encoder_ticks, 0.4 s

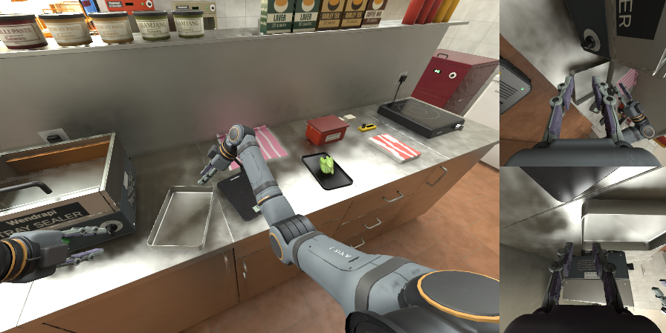R joints 43 -2 68 34 -92 -58, 667 -71 951, 25 58 -78, -91 40 0, 35. L joints 4 54 133 61 -80 -77, 477 222 1018, 51 -33 -80, 74 -31 60, 34. Torso joints 716. Camera 132 -31 1457, 69 -29 -67, -38 -92 0
2538,2029,2824,2432,998,1388,35,2096,2659,3564,2747,1136,1175,34,716

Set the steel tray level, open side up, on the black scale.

2538,2030,2823,2433,999,1387,35,2002,2366,3598,2504,1129,1518,34,716
